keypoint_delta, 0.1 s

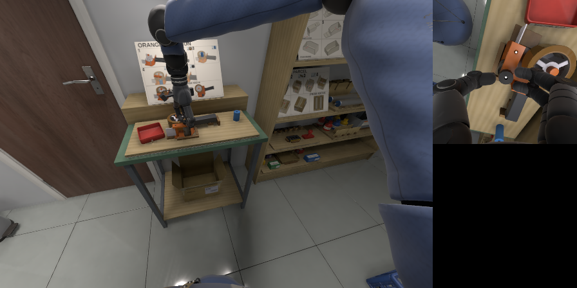R -137 363 563, 0 100 0, -51 0 86, 32, tips 0 -28 159, 15 26 160, -15 26 160. Base. Camera 451, 0 66 75, 100 0 0

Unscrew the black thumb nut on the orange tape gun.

R500500500494500509504500492t500505500i500495500m500495500 B500500500
